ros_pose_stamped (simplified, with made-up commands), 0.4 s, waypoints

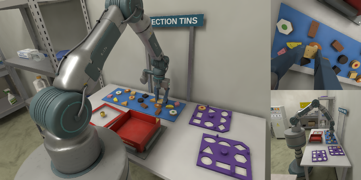R 603 -115 57, 1 10 -100, 11 99 10, 33. Base. Camera -234 -356 611, 80 37 -48, 36 -93 -11
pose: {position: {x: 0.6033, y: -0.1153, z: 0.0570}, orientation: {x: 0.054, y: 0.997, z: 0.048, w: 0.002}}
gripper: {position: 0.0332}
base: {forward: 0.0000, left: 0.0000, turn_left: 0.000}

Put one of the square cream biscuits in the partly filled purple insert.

pose: {position: {x: 0.5660, y: -0.2067, z: 0.0577}, orientation: {x: 0.064, y: 0.997, z: 0.044, w: 0.003}}
gripper: {position: 0.0306}
